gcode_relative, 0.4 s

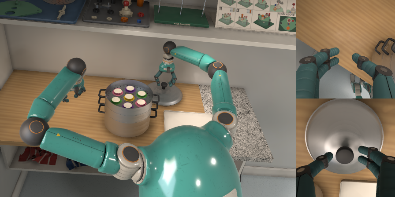R 634 -309 83, -1 -1 -100, -36 -93 2, 52, tips 0 -35 146, 12 34 146, -12 34 146. L 527 280 239, 42 0 -91, -1 -100 0, 26, tips 0 22 146, 12 -21 147, -12 -21 147. Base. Camera -539 596 1097, 65 -45 -61, -50 -86 10

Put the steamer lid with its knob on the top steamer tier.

T1 G91 G1 X-0.4 Y0.0 Z0.6 A-5.0 B-8.6 C16.3 S51.6
T2 G91 G1 X0.0 Y0.0 Z0.0 A0.0 B0.0 C0.0 S26.2
